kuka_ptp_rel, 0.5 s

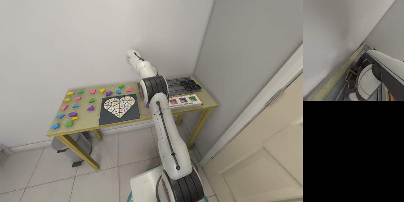R joints 1 49 51 -65 90 69, 816 -145 30, 8 0 -100, 7 -100 1, 29, tips 23 32 155, 24 101 157, 9 62 105, -14 57 94, -31 55 85. Torso joints 332. Base. Camera 20 128 603, 67 -25 -70, -34 -94 0

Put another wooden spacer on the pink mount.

PTP_REL {A1 -0.16, A2 0.37, A3 0.59, A4 0.17, A5 -0.84, A6 1.07}
